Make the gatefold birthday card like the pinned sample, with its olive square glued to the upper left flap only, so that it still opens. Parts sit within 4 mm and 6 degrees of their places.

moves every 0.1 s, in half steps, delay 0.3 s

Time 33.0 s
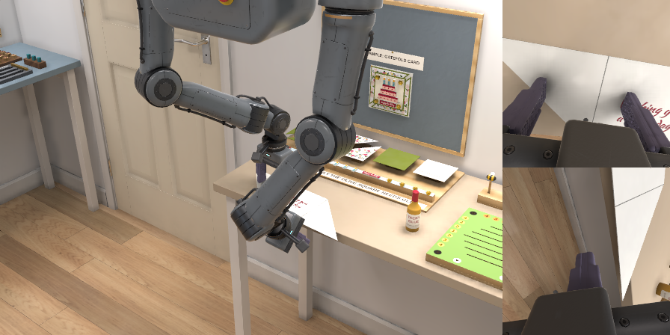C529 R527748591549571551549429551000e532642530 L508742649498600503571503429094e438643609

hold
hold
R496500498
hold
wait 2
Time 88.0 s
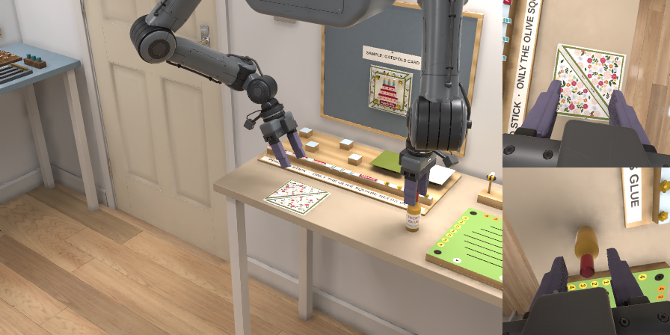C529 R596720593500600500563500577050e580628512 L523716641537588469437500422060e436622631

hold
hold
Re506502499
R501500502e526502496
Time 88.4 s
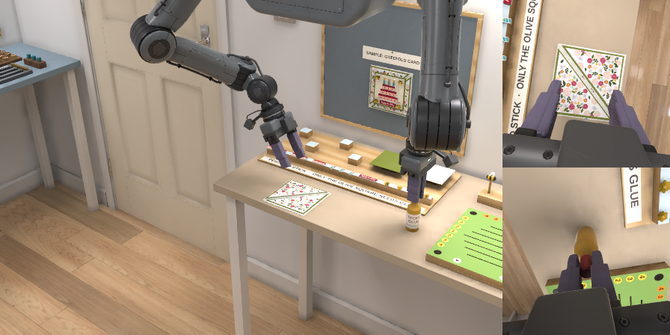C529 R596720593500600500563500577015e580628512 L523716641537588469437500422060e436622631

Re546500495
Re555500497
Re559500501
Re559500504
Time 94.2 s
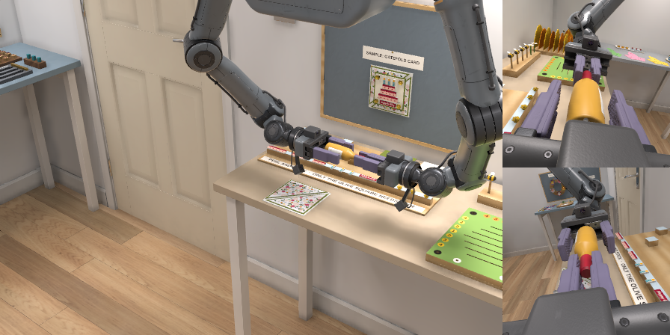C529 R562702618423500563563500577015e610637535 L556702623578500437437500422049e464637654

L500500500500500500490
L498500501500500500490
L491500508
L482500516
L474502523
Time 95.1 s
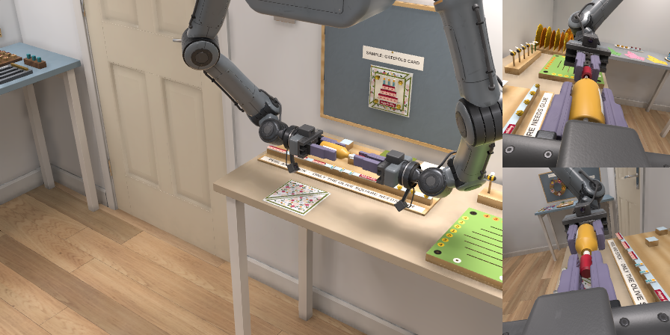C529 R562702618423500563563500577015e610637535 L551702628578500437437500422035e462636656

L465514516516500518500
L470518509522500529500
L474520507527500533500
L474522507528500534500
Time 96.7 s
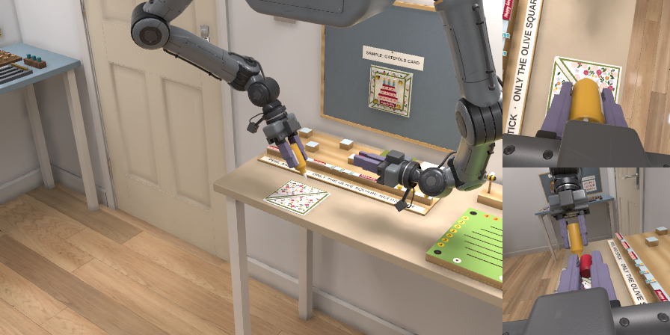C529 R562702618423500563563500577015e610637535 L524717638535589472437500422035e433618647

L470512509527500533500
L474508507522500529500
L478506506518500522500
L489504505510500513500
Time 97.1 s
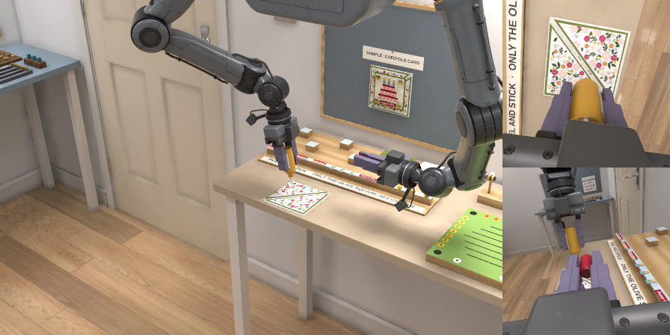C529 R562702618423500563563500577015e610637535 L517720640511599491437500422035e434620644

hold
hold
hold
L500510500
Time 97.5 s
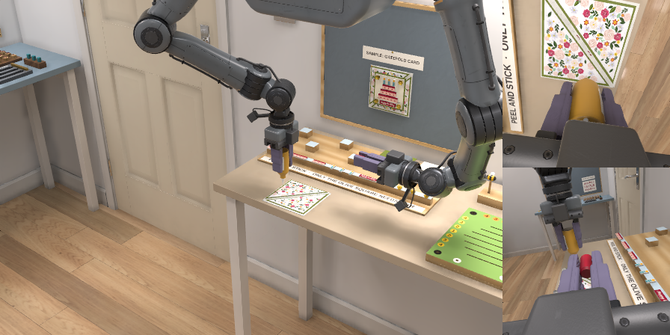C529 R562702618423500563563500577015e610637535 L514721641500600500437500422035e436621646

L500520500
L499526498
L498524501503502501500
L500518500
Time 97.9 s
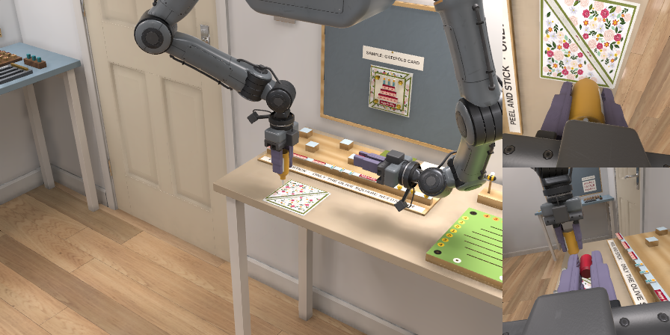C529 R562702618423500563563500577015e610637535 L514723640500600500437500422035e437622646

L500514500500500500500
L500510500
L500508500
hold
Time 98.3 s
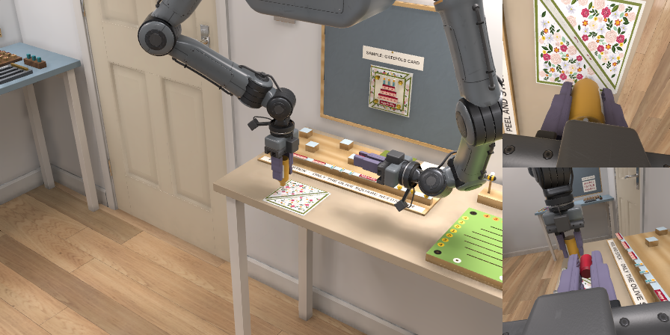C529 R562702618423500563563500577015e610637535 L514727640500600500436500423035e439623647

L500502500
hold
hold
L500502500
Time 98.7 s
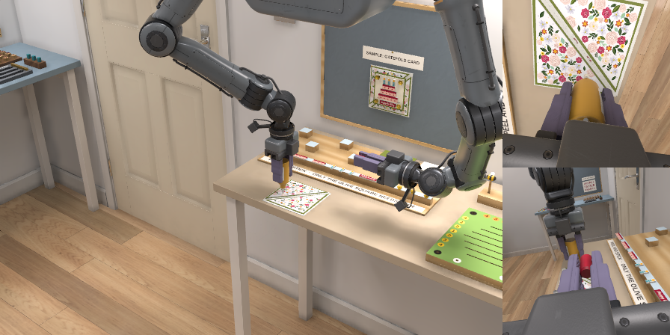C529 R562702618423500563563500577015e610637535 L514729640500600500436500423035e439624647

L500504500
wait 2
L502500503
L504498507
L508496509
L510498513
L511500514
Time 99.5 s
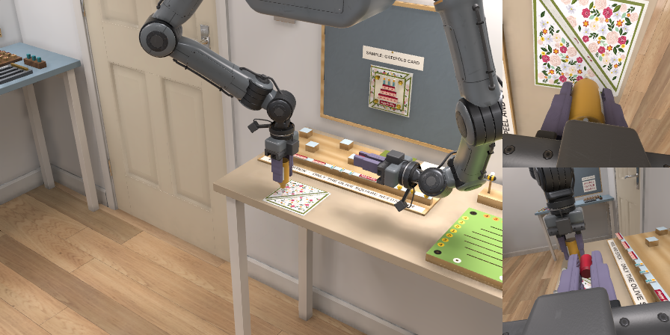C529 R562702618423500563563500577015e610637535 L515728641500600500437500423035e439624647

L511500514
L510498513
L510498513
L511500514
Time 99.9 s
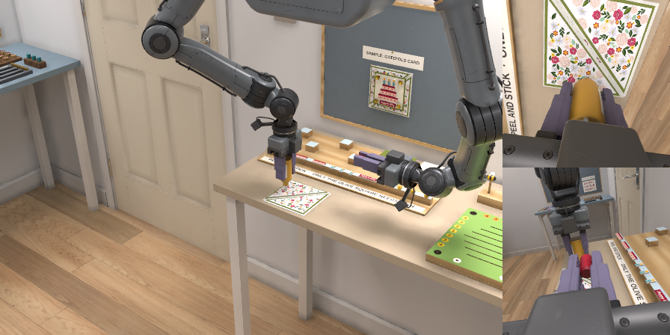C529 R562702618423500563563500577015e610637535 L517728644500600500437500423035e441625646

L511500514
L511500514
L510500513
L513500513
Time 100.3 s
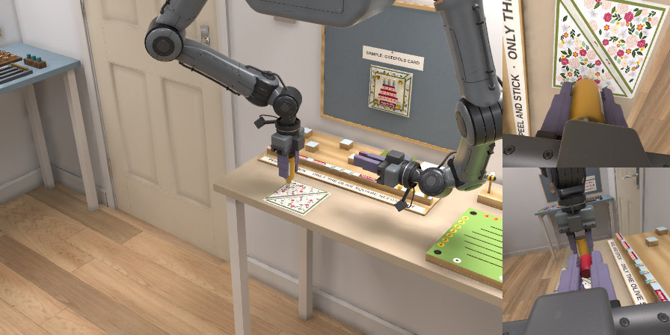C529 R562702618423500563563500577015e610637535 L519728647500600500437500423035e442626646

L513500511
L514500503
L514500496
L515498493
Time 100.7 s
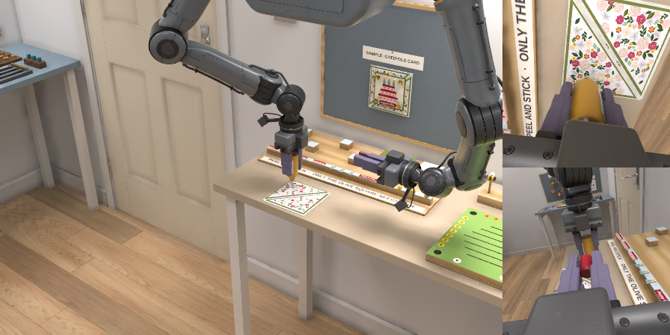C529 R562702618423500563563500577015e610637535 L522728650500600500436500423035e444628645

L515498491
L514500489
L513500490
L513500490
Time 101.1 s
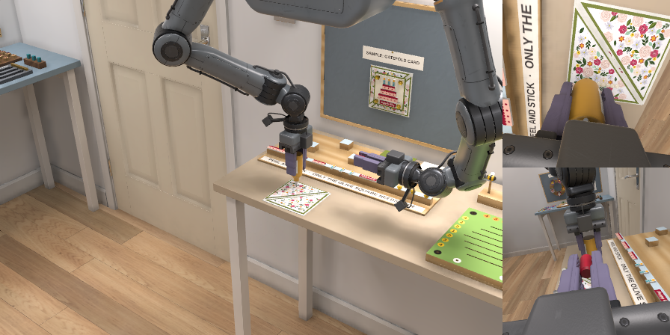C529 R562702618423500563563500577015e610637535 L525728648500600500436500423035e447630645

L513500490
L514500489
L514500489
L514500489
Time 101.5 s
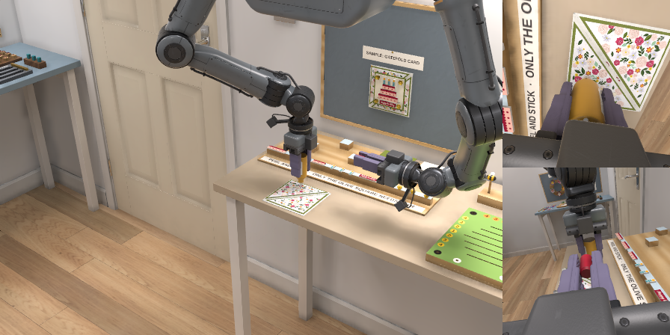C529 R562702618423500563563500577015e610637535 L528728646500600500436500423035e449631645

L513498490
L511494491
L509486492499500498500
L509476492494500494500
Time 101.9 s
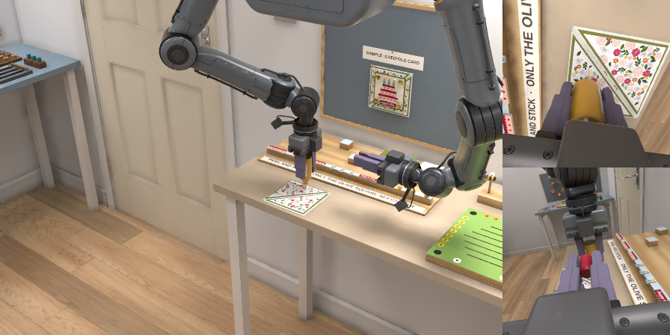C529 R562702618423500563563500577015e610637535 L531728644500600500436500423035e451632645

L509470492490500487500
L513474490481500476500
L514480489474500469500
L513484487472500466500e491492451
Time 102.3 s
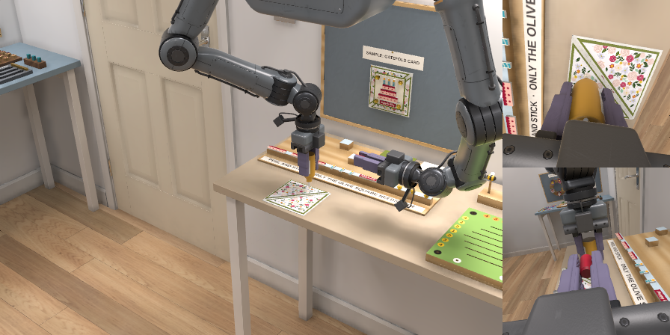C529 R562702618422500563563500578015e610637535 L533723642505600496436500423035e449631641

L514482489472500466500
L515482486471500464500
L515482486469500465500
L513480487470500467500
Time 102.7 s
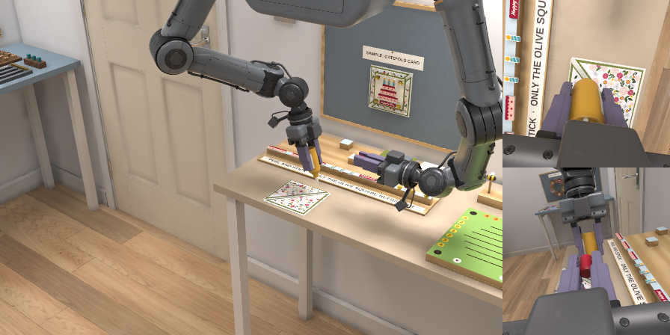C529 R562702618422500563563500578015e610637535 L537719639529593477437501423035e446630631

L514478489472500466500
L514478489471500464500
L514478489471500464500
L514476489471500464500
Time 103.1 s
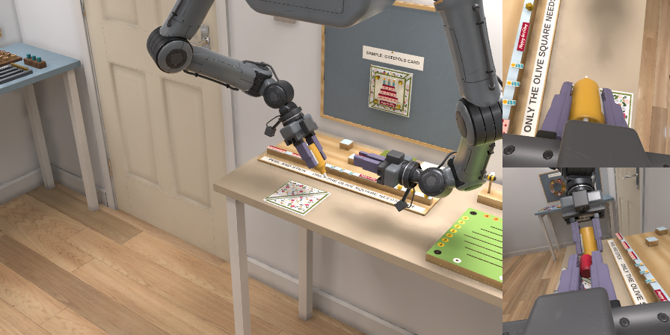C529 R562702618423500563563500577015e610637535 L540715636552574458437500422035e446629634

L514476489471500464500
L513476490471500464500
L513474490471500464500e530514545
L511474491471502464500e530512561
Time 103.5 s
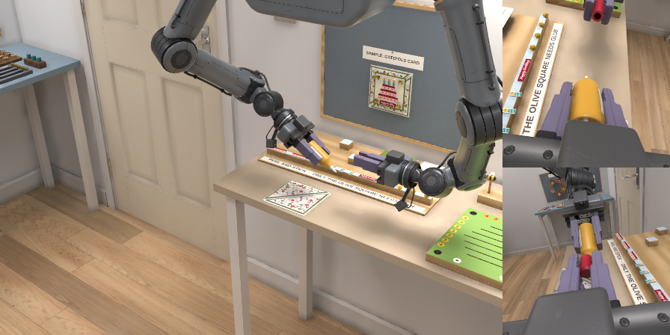C529 R562702618423500563563500577015e610637535 L543710634569547444437500422035e449632638

L509474495472502466500e536510567
L507478496476500472500e540508558
L505484497482500478500e537506545
L502492499490500487500e524504528
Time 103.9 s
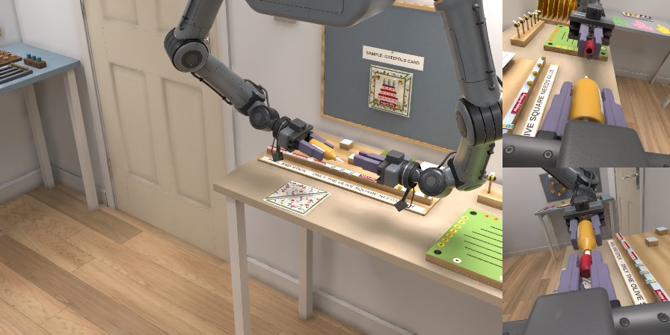C529 R562702618423500563563500577015e610637535 L545704632577514437436500423035e456635650

hold
hold
hold
L513498490
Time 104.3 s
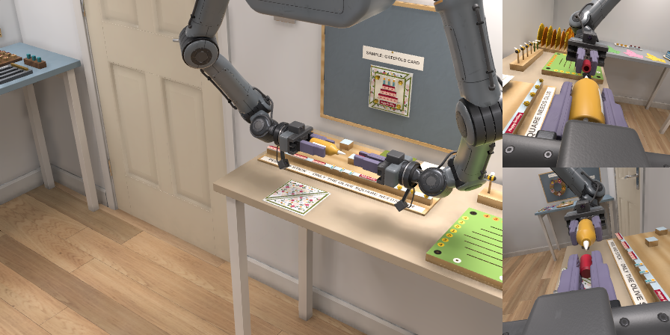C529 R562702618423500563563500577015e610637535 L546702632577500437437500423035e462635657

L524498481e501502497
L528500476e502502496
L527500479
L527500479
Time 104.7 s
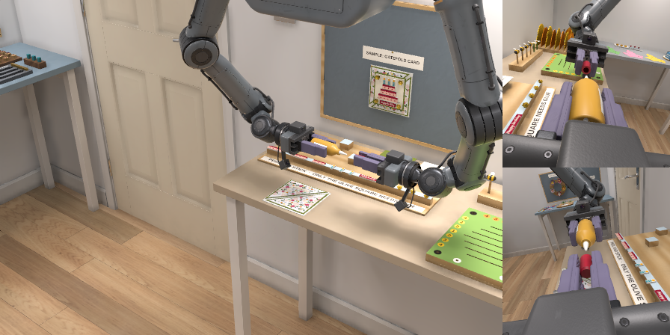C529 R562702618423500563563500577015e610637535 L547702630577500437437500423035e462636656

L525500480
L524500481
L522500482
L522500482
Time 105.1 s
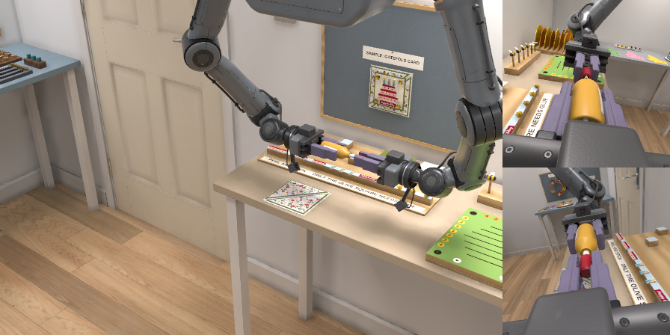C529 R562702618423500563563500577015e610637535 L554702625577500437437500423035e464637654

L522498482
L517498485
hold
hold
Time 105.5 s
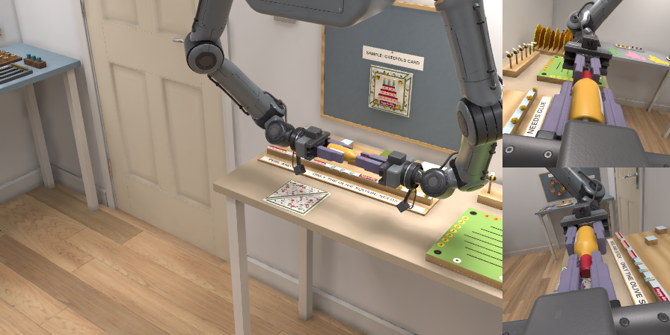C529 R564703617423500563563500577015e611637534 L557703622577501437437500423035e465638652

hold
L506496494
L500496500
L493498504
L490498506499500498520
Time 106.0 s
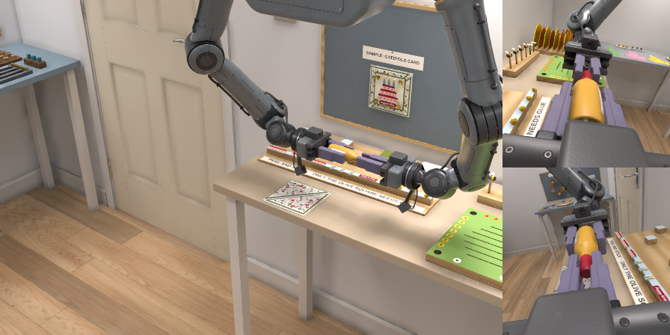C529 R564703617422500563563500578015e611637534 L557703622577501437437500423035e465638652

L493498504
hold
hold
hold
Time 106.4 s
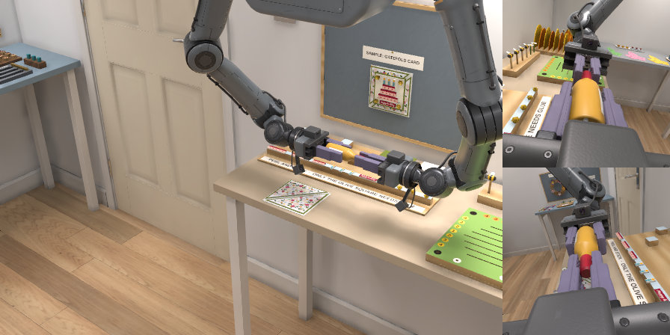C529 R562702618422500563563500578015e610637535 L556702623578500437437500422035e464637653

hold
R502500499 L498500504
R506502494493500493500 L487500513
R514506489485500483500 L474502523501500502539
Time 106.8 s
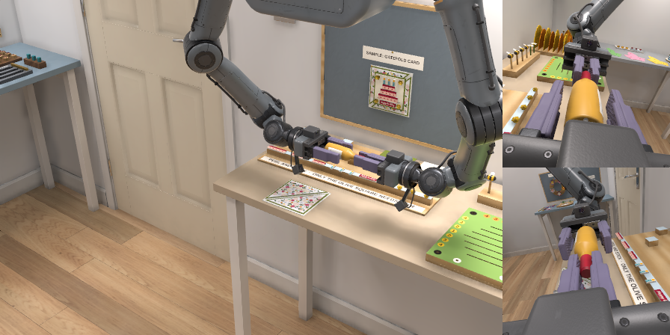C529 R562702618423500563563500577015e610637535 L555702623577500437437500423055e464637653

R522512482479500473500 L465504538500496504500
R526514482474500469500 L466506551499492510500
R530514480473502467500 L486510551497484523500
R531514478473502467500 L511516545498474534500
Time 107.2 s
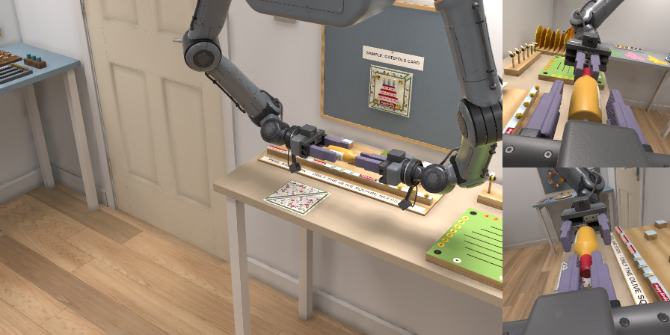C529 R564703616423512563563500578015e609634526 L551702627578501437437500422055e461636655

R532514476472500466500 L523520542497468542500
R533512477472500466500 L528520546498468543500
R533512477473500467500 L528520549497468542500
R532512476473500467500e502484480 L526522547497468542500
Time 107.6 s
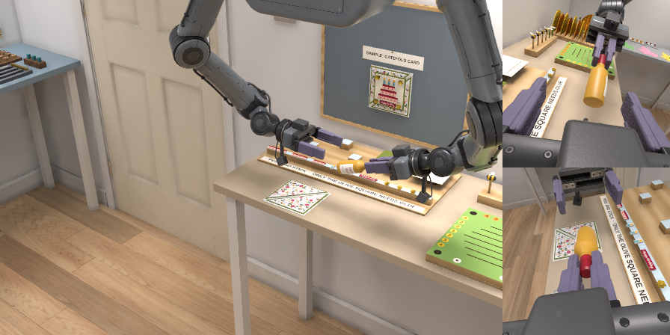C529 R571707612430544557564500577015e610627515 L550705638584516449450487414094e452633647

R532512476472500466500 L524522546497468542500
R532512476472500466500 L523520545497468542500
R534510475473500467500 L523520545498468543500e519508458
R535508474472500466500 L523520545500468542500
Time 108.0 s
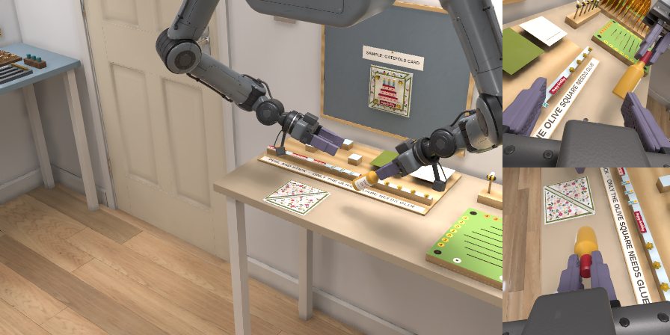C529 R578709606445571544564500577015e611624510 L556710648585543469479474406094e450632636

R535508474472500466500 L520520544499470540500
R535508474472500466500 L518518545497470542500
R536508475472500466500 L518518545498468543500
R536506475473500467500 L519518542498468543500
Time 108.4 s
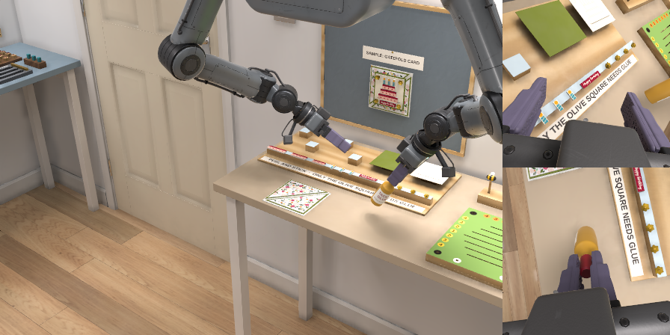C529 R586711601467590527564500577015e613623510 L561714658572568487511470405094e456634628

R529510478475498471500 L516516542497470542500
R521512485481500476500 L516516542497470542500
R513518490490500487500 L514516543498470543500
R507522493 L516516537498468543500
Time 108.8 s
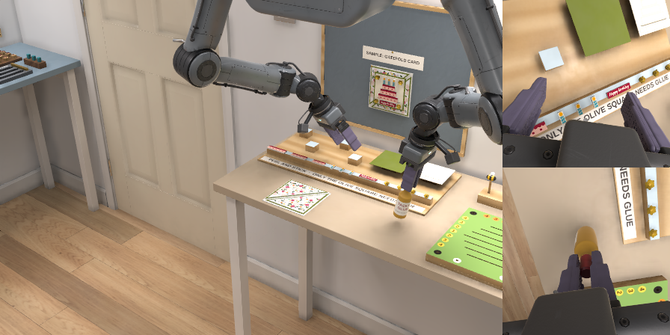C529 R594713595491599507564500577015e612626514 L565718668549587500542477412094e467639628

R503524498499500498500 L516514537497468542500
R500522500500500500530 L514512538497470542500
L511508533498476534500
R500502500500500500500 L508506525498482527500
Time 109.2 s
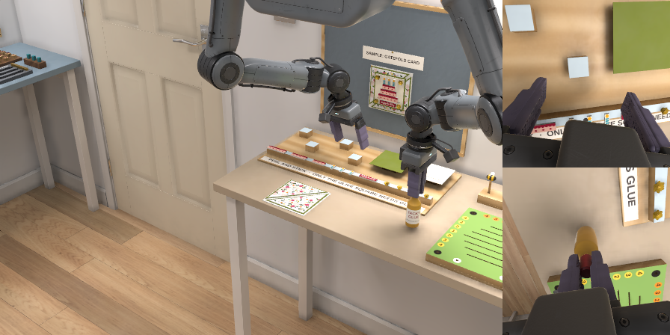C529 R596717593500600501563500577015e614626515 L568721676522597506564490424094e478642634

L502504511499490514500
L502500503
L497500499500500500500
R500500500 L500500500
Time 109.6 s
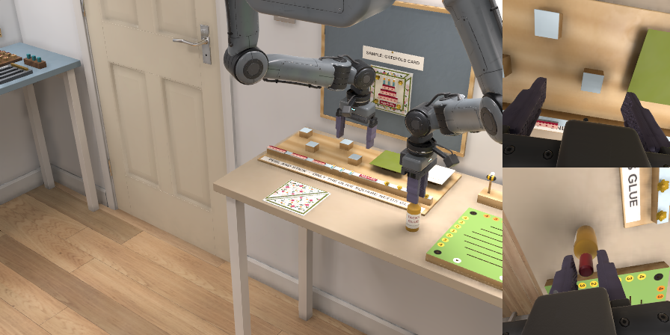C529 R596720593500600500563500577042e615627517 L571723683493600505578508438094e495643646

hold
hold
hold
R500484500
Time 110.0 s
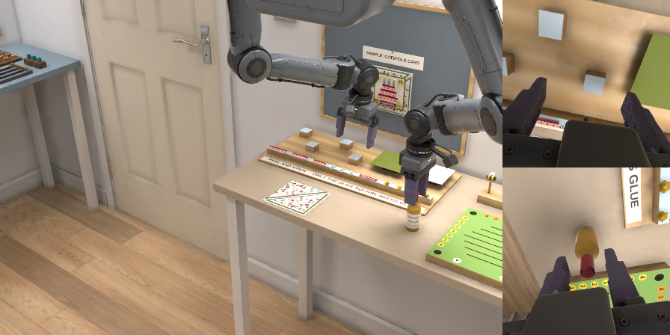C529 R596720593500600500563500577045e615627517 L571723683493600505578509438094e495643646

R501468502500500500525
R501452509500504500500
R505442520500512500500
R513458532500528500500
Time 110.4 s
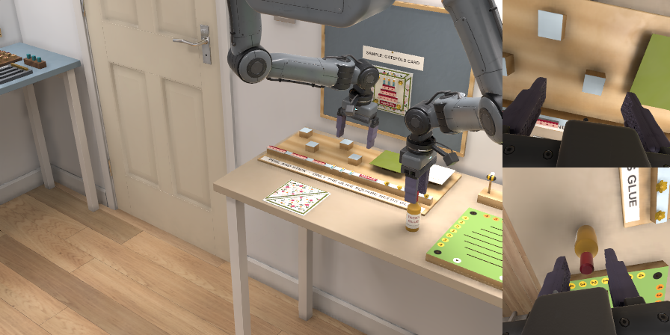C529 R596716593500600500563500577045e614627515 L571723683493600505578509438094e495643646

R518482545497544499500
R521498553497552499500
R522502559500554500500
R525502560500554500500
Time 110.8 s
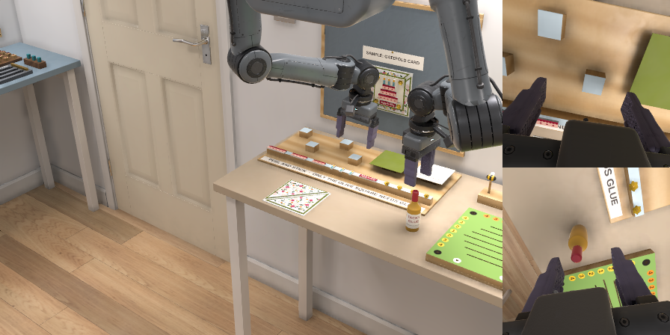C529 R599707600500600500578500563070e593634520 L571723683493600505578509438094e494643646

R523502561500554500524
R520506560499554498500
R522510559499552498500
R525520564501552497500
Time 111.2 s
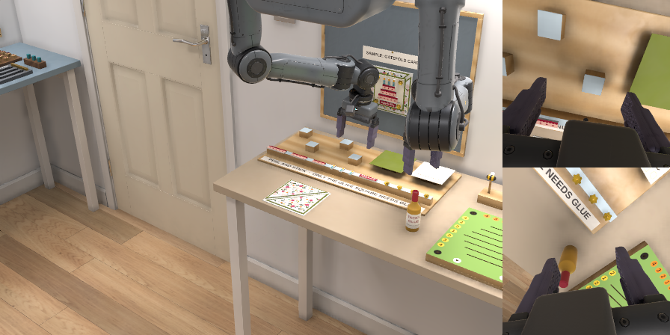C529 R603708613499600500597501526070e583639533 L571723683493600506578509438094e494643646

R528528569500552493500
R531534570498552492500
R529538571499552494500
R527538570499552494500
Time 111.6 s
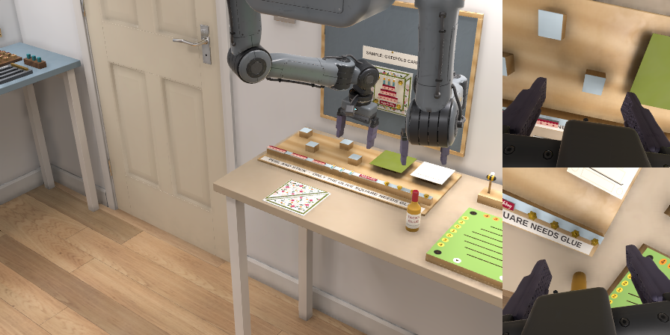C529 R609712628502600499599498486094e590642544 L571723683493600506578509438094e494643646

R525536564499550494500
R520528551500538496500
R513520532500526496500
R505510516
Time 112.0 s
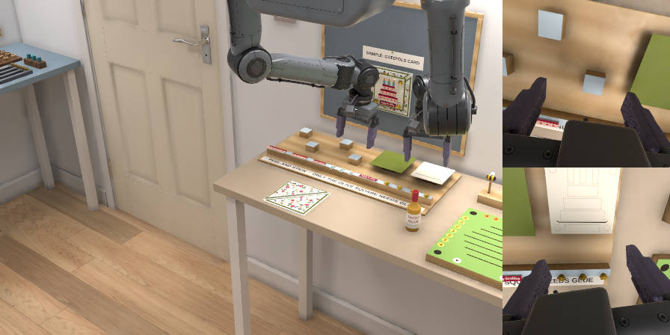C529 R615721643506600495585493448094e599643560 L571723683493600506578509438094e494643646

R500502504502502499500
hold
R499500498500500500500
R501502502 L501502502
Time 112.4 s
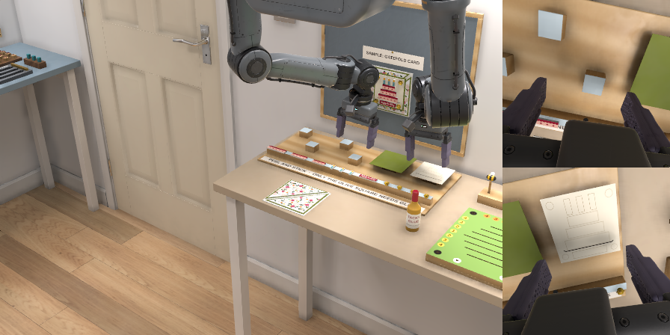C529 R617723647507600495578491439094e601643565 L571723683493600506578509438094e494643646

R506512510 L507512507
R511524519 L514524515
R516534526 L521534522
R518540526 L522538524500498500500
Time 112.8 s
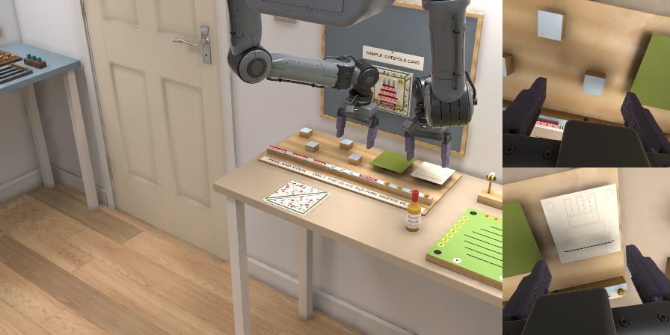C529 R617725648507600495578491438094e601642566 L571725684493600505578509438094e496643646

R510534517 L516534514
R502524508 L505526504
R494516501 L501516495
R493506504 L507504493
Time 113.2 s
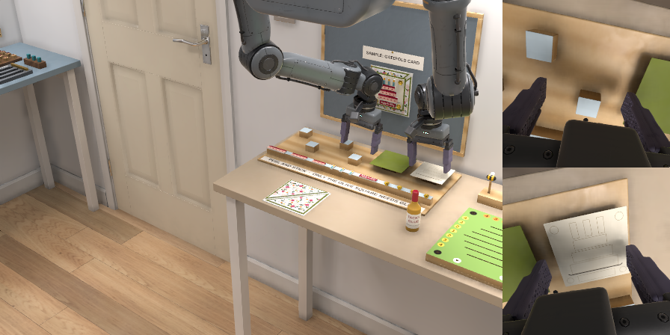C529 R621732653507600495578491439094e604641575 L575732688493600505579509439094e504642650

R494500506 L510498496
R494498506 L507500496
hold
hold
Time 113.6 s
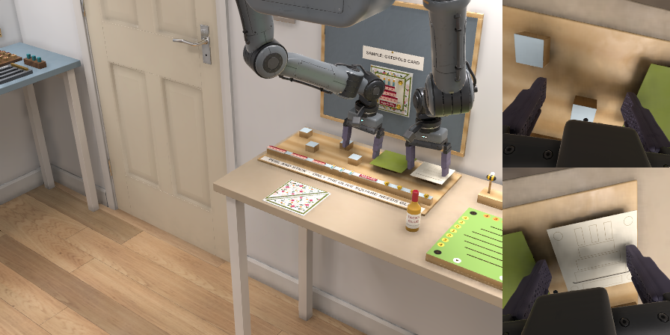C529 R619734654507600495578491438094e604641576 L576734687493600505579509439094e505642650

hold
R496486500 L501486497
R494470501 L499470498
R483462499 L490460495
R468460494 L475460490
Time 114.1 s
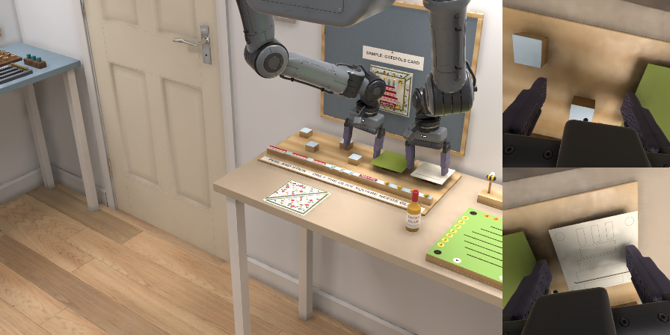C529 R619734654508600494578491438093e604641577 L577734687493600505579509439093e505642650

R436474483 L443474479
R411488477 L415488472
R393494471 L399496468
R392494472 L396496468
